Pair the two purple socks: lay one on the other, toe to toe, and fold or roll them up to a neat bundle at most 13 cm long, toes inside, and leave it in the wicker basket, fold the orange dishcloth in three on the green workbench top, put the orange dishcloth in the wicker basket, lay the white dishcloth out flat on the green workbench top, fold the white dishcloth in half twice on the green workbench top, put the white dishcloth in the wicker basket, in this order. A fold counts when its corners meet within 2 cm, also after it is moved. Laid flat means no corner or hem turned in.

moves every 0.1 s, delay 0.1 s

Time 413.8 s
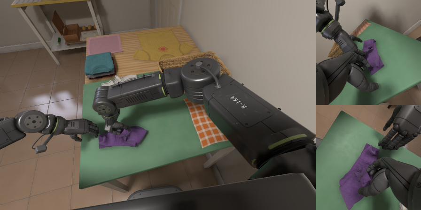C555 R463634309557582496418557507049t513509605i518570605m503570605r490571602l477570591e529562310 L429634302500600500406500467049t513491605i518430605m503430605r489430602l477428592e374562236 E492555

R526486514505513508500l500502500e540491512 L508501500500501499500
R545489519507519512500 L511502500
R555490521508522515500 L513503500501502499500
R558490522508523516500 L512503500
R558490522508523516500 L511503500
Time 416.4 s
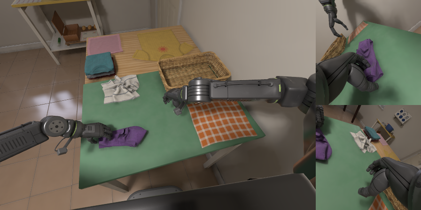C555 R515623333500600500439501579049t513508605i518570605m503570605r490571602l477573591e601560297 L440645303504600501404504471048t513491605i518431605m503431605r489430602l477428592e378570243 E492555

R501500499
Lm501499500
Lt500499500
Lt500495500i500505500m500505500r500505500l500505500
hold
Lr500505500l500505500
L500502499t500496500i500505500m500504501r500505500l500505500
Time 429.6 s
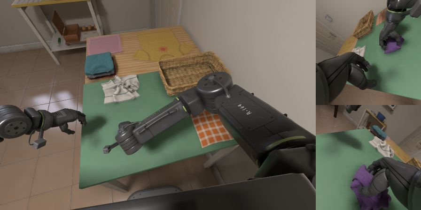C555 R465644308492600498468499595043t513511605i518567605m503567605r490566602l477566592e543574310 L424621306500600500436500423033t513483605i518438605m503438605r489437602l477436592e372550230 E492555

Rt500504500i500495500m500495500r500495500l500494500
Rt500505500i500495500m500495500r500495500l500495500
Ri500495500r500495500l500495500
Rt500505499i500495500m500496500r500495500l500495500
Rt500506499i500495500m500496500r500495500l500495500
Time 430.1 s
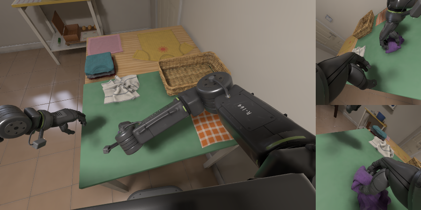C555 R465644308492600498468499595034t512514605i518561605m503561605r490559602l477558592e543574310 L424621306500600500436500423033t513483605i518438605m503438605r489437602l477436592e372550230 E492555

Rt500506500i500495500m500496501r500495500l500495500
Ri500495500m500496501r500495500l500495500
R502502499t500506500i500494500m500496500r500495500l500495500
Rt500508500i500494500m500495500r500495500l500495500
R502502499t500503500i499493500m500495500r500494500l501495500
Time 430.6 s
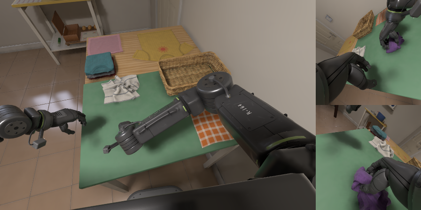C555 R465644308491600498468499595027t512517605i518556606m503558605r490553602l476550592e543574310 L424621306500600500436500423033t513483605i518438605m503438605r489437602l477436592e372550230 E492555

R501501498t500503499i499492499m500495500r500494500l501495500
Ri499491499m500495500r500494499l500495500
Rm500494500r500493499l500495500
Ri500497499m500495500r500493499l500495500
Rm500494500
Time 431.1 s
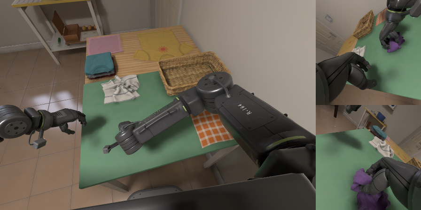C555 R465644308492600498468499595023t512515605i517550606m503552606r489545603l476543592e543574310 L424621306500600500436500423033t513483605i518438605m503438605r489437602l477436592e372550230 E492555

R502501499m500494500r500494499
Rm500496500
Rt500510499i500495499m500498499r500501499l500505500
Rt501515498i500493498m501497498
Rt501519497i500491498m501496498r501501500l500503500
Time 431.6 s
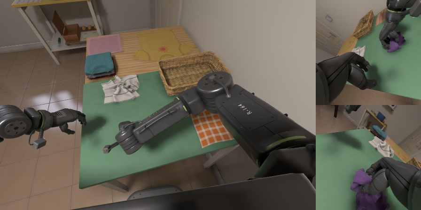C555 R465644308492600498468499595021t513515605i518550606m503549606r489542602l477542592e543574310 L424621306500600500436500423033t513483605i518438605m503438605r489437602l477436592e372550230 E492555

hold
Rm500495498r500498500
Rt500516496i499491497m500494498r500497499l500499500
hold
Rl500499500
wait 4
Rm500494498
R502498500
R503491501
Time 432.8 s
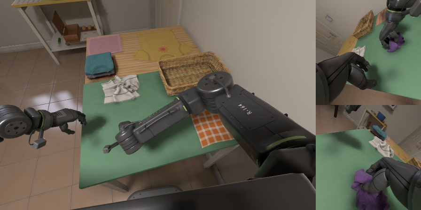C555 R465644308492600498468499595016t513519605i518548606m503549606r489542602l477543592e543574311 L424621306500600500436500423033t513483605i518438605m503438605r489437602l477436592e372550230 E492555

R504482503
R506474505l500499500
R507470505r500498500e509481507
R506470505e506476508
R505476503e503476507
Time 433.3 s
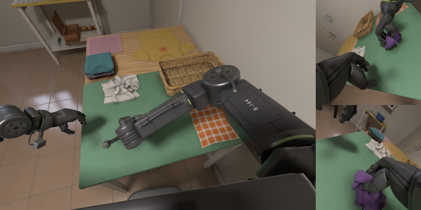C555 R466636309492600498468499595014t513521605i518547606m503547605r489542603l476542592e546569312 L424621306500600500436500423033t513483605i518438605m503438605r489437602l477436592e372550230 E492555

R503485502
hold
Rr501498499
hold
hold
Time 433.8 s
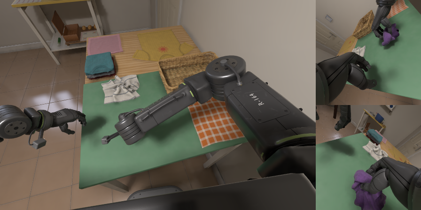C555 R467631310492600498468499595014t513521605i518547606m503547605r489542603l476542592e547563314 L424621306500600500436500423033t513483605i518438605m503438605r489437602l477436592e372550230 E492555

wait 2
R508494512501499501500 L507499501t500499500i500502500m500501500r500501500l500501500
R516487526502499501500 L512500502500499500500t500497500r500503500l500503500
R525480541504498502500 L518500504500498500500t500492499i500504500m500502500
R530476548504498502500e540475503 L521501504500497500500t500498500i500501500m500501500
R532474552505498502500e541473501 L523500505500497500500m500501500
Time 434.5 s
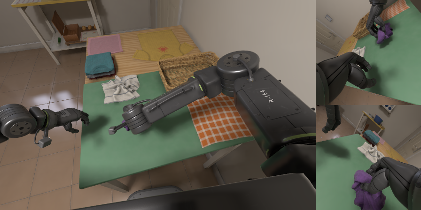C555 R472627319490600500467497594014t513521605i518547606m503547605r489542603l476542592e553560315 L427621307500600500437500422026t513479604i518441605m503440605r489440602l477438592e372550232 E492555

R533473554505498502500e541474498 L524500505500497500500
R533474555505498502500e537476496 L526501505500497500500t500502500
R534474555505498502500 L527501506500497500500
R535477555506498502500 L527501506500497500500
R537481555506498502500 L526501506500497500500
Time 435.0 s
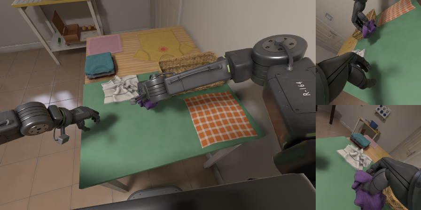C555 R485616343488599506464489593014t513521605i518547606m503547605r489542603l476542592e570550314 L437622310500600500441500419028t513481604i518440605m503440605r489440602l477438592e373551241 E492555

R539487555507498503500e529492491 L526501505500497500500
R541492554508498503500e527496491 L525500505500497500500
R542496553509498504500e523501491 L523500505500497500500e509503524
R543499553509498504500e520505492 L522500505501497500500e509504522
R544501553509498504500e515507493 L520501505501497500500
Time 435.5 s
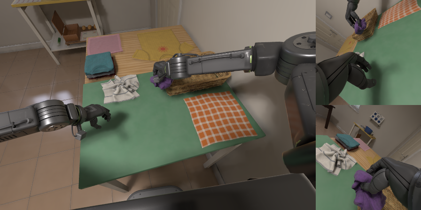C555 R501611366483597516462478590014t513521605i518547606m503547605r489542603l476542592e582546310 L447622312500600499445500417028t513481604i518440605m503440605r489440602l477438592e376554250 E492555

R544503553509499504500e510510495 L520501504
R540508554509499504500e502513498 L518500504500498500500
R535514554508499503500t500514497 L517500503500498500500
R524526551506499502500 L516501502500498500500
R514536546 L514501503500498500500
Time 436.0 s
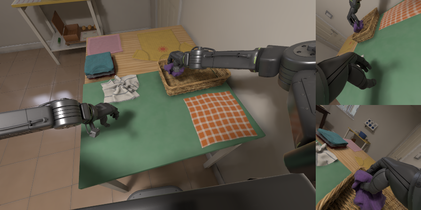C555 R518615390477594527461466585013t513521605i518547606m503547605r489542603l476542592e585550308 L455622314500600500448500415028t513481604i518440605m503440605r489440602l477438592e379556258 E492555

R505542537 L513500503
R500543528 L512500502500498500500
R497540516 L511500501
R497536507m501495499 L510500501
R498531501 L509500501500499500500
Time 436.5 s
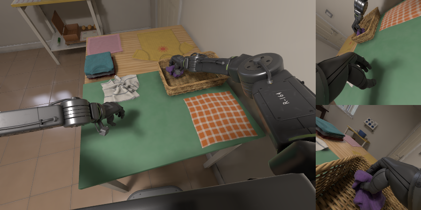C555 R520632404476593528460464585013t513522605i518548606m503547605r489542603l476542592e568561312 L460623315500600500450500413028t513481604i518440605m503440605r489440602l477438592e383558263 E492555

R499525499i499491497r500497499l500499500 L508500501
R499515498t500514497m500495498
hold
hold
Rt500515496
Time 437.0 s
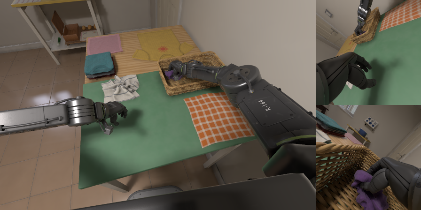C555 R520640404477593529461464585013t514521605i518547606m503546606r489541603l476541592e560570312 L463623316500600500451500413028t513481604i518440605m503440605r489440602l477438592e385559266 E492555

Ri499491497
R500500498
hold
Ri500490497l501499500
Rm500495498r501497499
L501499499
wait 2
Rt500516496m501495498
Rt500515496i499491497m501496498r500499500l499501500
Rt499506499i500502500m500505500r499509501l496510502
Rt499493500i500517500m500514500r499520501l497524502
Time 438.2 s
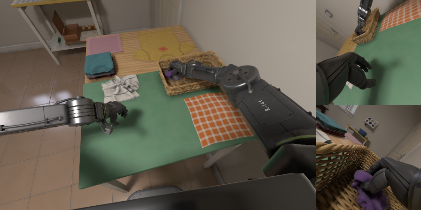C555 R520640404477593529461464585013t514521605i518547606m504546606r489540603l477540592e560570312 L463623316500600500451500413028t513481604i518440605m503440605r489440602l477438592e385559266 E492555

Rt499485499i499520499m500523499r498530499l501527501
Rt499483499i499523497m500520498r501521499
Ri499514498m500515499r502511499l502513498 L501499499
Ri500507500m500506500r502506499l501508498
Rt500496500
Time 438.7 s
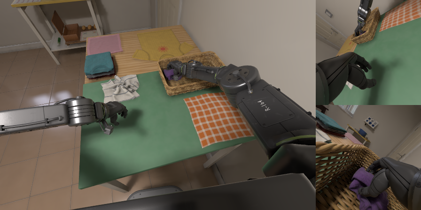C555 R520640404477593529461464585051t513508604i517572605m503571605r489569603l476569593e560570311 L463623316500600500451500413028t513481604i518440605m503440605r489440602l477438592e385559266 E492555

Ri500499500
Rt500497500i500499500
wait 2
R500492498t500494500i500503500m500503500r500504500l500503499
R501483498t500492500i500504500m500504500
R501471496l500503499
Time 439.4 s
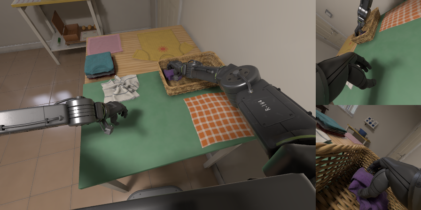C555 R520639404477593528461464585056t513505604i517573605m503573605r490574602l477575592e560569312 L463623316500600500451500413028t513481604i518440605m503440605r489440602l477438592e385559266 E492555

R502461494t500499500
R503452491t500503500
R505446489
R509445484499503498500
R513446478497507496500
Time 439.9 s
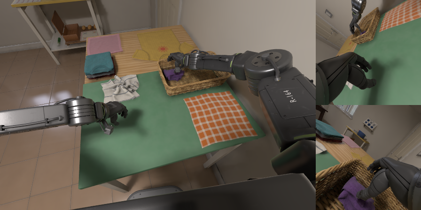C555 R520623403477593529461464585063t513501604i517577605m503577605r489577602l477578591e572556312 L463623316500600500451500413028t513481604i518440605m503440605r489440602l477438592e385559266 E492555

R518450472496511495500
R522453468495513494500
R524456466495513493500e530463483
R523460468495512493500e529475482 L503500500
R517470476496508495500 L518503502
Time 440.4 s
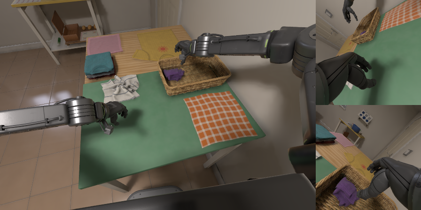C555 R528602392488595528471470591062t513502604i517577605m503577605r489577602l477578591e586537307 L463623316500600500451500413028t513481604i518440605m503440605r489440602l477438592e384559266 E492555

R511481484 L536506505
R507489491 L552509508e538517540
R505492494 L561510510e546519543
R504492494 L565510510e553519542
R503491494500499500500 L566510509e556520537
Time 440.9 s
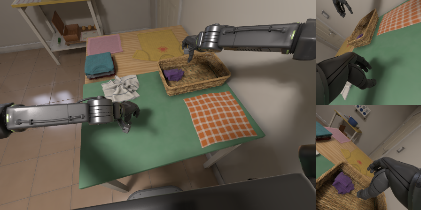C555 R533594385494597525477474594062t513502604i517577605m503577605r489577602l477578591e593533302 L477626319500600499451499413028t513481604i518440605m503440605r489440602l477439592e395564277 E492555

R503491493 L566510508501500499500e559518533
R503492494 L566510509
R503492494500499500500 L566511509
R503493495 L566511510
R502493494 L565511510e565512514
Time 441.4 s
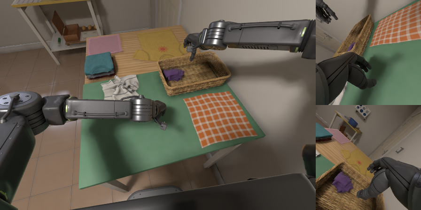C555 R534591383493597525476474593062t513502604i517577605m503577605r489577602l477578591e596532300 L505630323500600499451499413028t513481604i518440605m503440605r489440602l477439592e420572291 E492555

R502493494 L565510509
R502493494 L562509509
R502493495500499500500 L559509508502500499500e560519495
R501494495 L553508508e555525487
R501494495 L547508507e551523485
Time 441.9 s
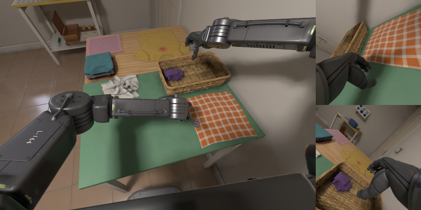C555 R536588381493597525475474593062t513502604i517577605m503577605r489577602l477578591e597530299 L532635328500600499451499413028t513481604i518440605m503440605r489440602l477439592e446577294 E492555

R501494495 L540507506
R501494496 L533506504
L521503503
hold
hold
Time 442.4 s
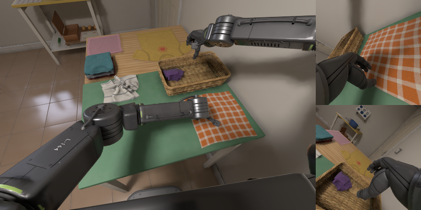C555 R536586380493597525475474593062t513502604i517577605m503577605r489577602l477578591e598529297 L549638330500600500451500413028t513481604i518440605m503440605r489440602l477439592e464582290 E492555

hold
hold
hold
R500499498
hold
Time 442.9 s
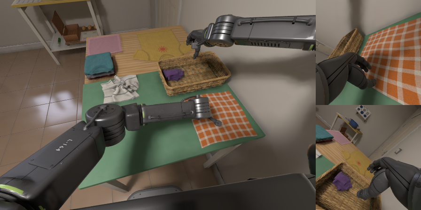C555 R536586380493597525475474593062t513502604i517577605m503577605r489577602l477578591e599529297 L550638331501600501451501413028t513481604i518440605m503440605r489440602l477439592e465582289 E492555

L498499499
hold
hold
hold
L499509498e504509494
L500518498e507515489
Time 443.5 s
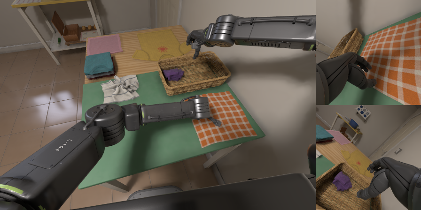C555 R536586380493597525475474593062t513502604i517577605m503577605r489577602l477578591e599529297 L549638331501600501451501413028t513481604i518440605m503440605r489440602l477439592e465583289 E492555

L500523498e508516488
L499520498500500501500
L499512498
hold
hold
